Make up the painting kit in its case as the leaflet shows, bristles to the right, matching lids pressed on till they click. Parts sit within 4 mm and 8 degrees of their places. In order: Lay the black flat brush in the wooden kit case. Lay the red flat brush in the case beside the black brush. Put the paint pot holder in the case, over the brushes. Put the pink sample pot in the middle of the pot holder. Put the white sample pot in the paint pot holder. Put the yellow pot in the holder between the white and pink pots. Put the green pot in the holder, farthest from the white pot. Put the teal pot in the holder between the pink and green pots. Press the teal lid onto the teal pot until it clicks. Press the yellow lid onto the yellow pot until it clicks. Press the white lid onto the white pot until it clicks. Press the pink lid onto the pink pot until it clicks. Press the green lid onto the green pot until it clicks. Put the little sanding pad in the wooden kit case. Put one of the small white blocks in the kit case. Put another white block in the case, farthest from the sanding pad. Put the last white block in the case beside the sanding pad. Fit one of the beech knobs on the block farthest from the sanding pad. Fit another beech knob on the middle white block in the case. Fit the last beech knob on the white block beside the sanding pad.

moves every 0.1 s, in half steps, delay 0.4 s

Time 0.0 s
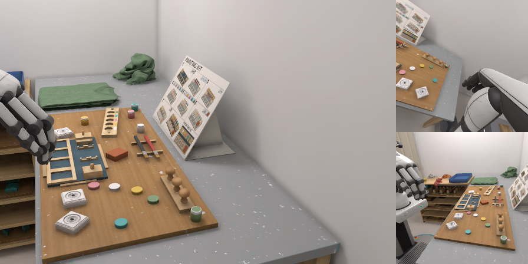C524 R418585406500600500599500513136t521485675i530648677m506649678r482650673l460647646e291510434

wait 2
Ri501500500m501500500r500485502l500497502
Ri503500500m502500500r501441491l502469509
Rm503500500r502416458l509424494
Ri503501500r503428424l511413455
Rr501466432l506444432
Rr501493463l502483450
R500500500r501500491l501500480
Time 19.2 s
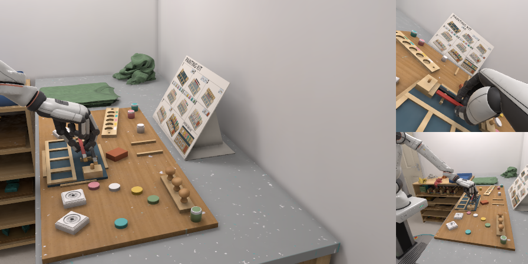C524 R416644533518598507592481534007t521553676i534582678m509582678r485561579l469559572e327516456

R500502497
R500504497
R500506497
R499508499
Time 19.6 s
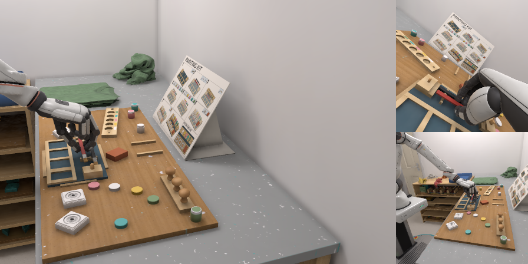C524 R416644533517598507592481534007t521553676i534582678m509582678r485561579l469559572e327516456

R499508499
R499506499
R497504497
R497502497
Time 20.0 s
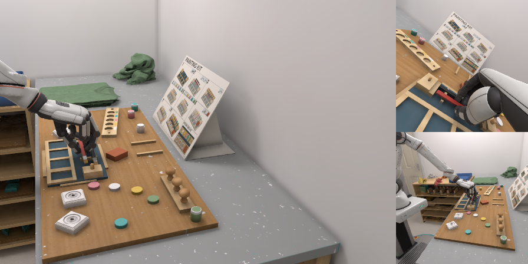C524 R416647533517598507592482534007t521553676i534582678m509582678r485561579l469559572e328517457

R497504497
R499504499
R499498499
hold
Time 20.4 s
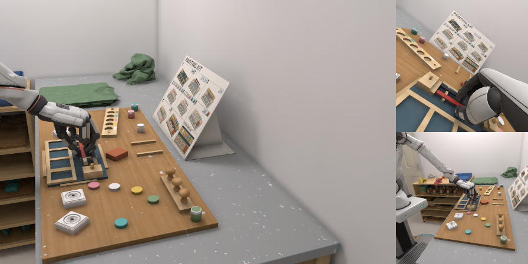C524 R416648533517598507592481534007t521553676i534582678m509582678r485561579l469559572e329517458

hold
hold
hold
hold
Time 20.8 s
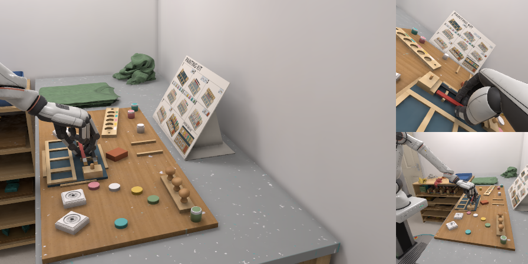C524 R416648533517598507592481534007t521553676i534582678m509582678r485561579l469559572e329517458

Rt501508498
Rt500503499i499498499m500498499
Rt500499500i500501500m500501500
Rt500499500
Rt500498500i500502500m500502500
Rt500498500i500502500m500503500
Rt500498500i500502500
Rt500497500
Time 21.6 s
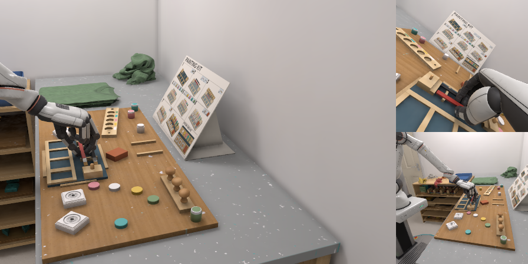C524 R416648533517598507592481534010t521552677i534583678m509583678r485561579l469559572e329517458

Rm500502501
R497498497i500501500m500503501r501500500l499500500
R496496496
R496488496
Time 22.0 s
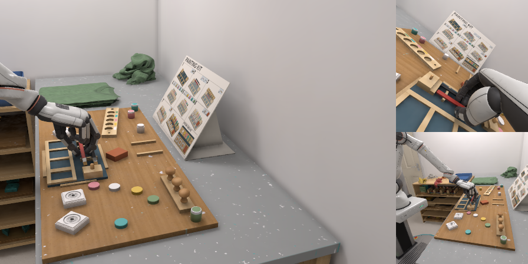C524 R416648533517598507592481534012t521551676i534584678m509585677r485561579l469559572e329517458

R499480499m500501500r500500501l500500501
R499470499m500498500r500496504l502498505
R499462499500502500500t500497500i500502500m500499500r499497509l502497507
R501454499t500492500i500507500m500505500r499499506l501499504
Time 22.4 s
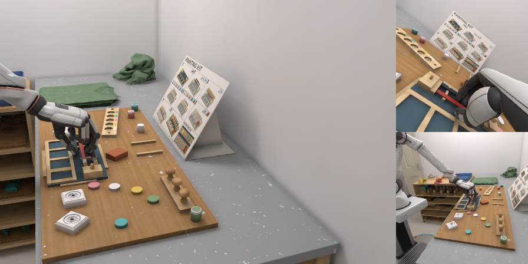C524 R415647533517598507592481534016t521549676i534585678m509587678r486561579l468559572e328517457

R503446500499504504500t500486500i500513500m500512500r500499504l502497505
R503442503498506507500t501483500i500516500m500517500r500500503l501498504
R503440506498508507500t501482500i500518500m500518500l501498504
R504440507497508506500t500486500i500514500m500514500r500500503
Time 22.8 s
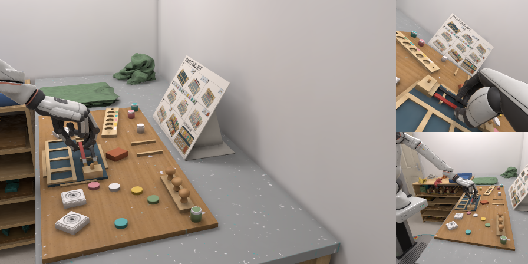C524 R415641533518598507593481533018t521547676i534586678m509586678r486558586l469557578e325515453

R503442509496506507500i500508500r500500503l500501502
R504444513497506508500m500503500r500500503
R507444518497508508500t500499500r500500503l500501502
R510448524498508507500
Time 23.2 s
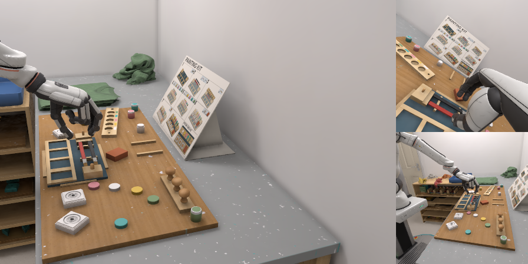C524 R416628534514599505595485528057t522528676i534606678m509606678r486558590l470555582e321513450

R514454531498506507500
R518468538498506507500
R521480547498508507500
R522492548498508507500
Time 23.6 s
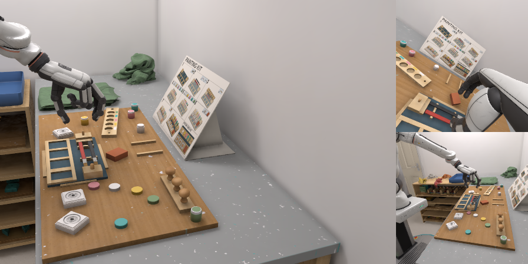C524 R417616537509600503597491523068t521522676i534611678m509611678r486557593l469556584e321513450

R522496548500506506500
R518500544500504503500
R515500538500502500500
R511502528
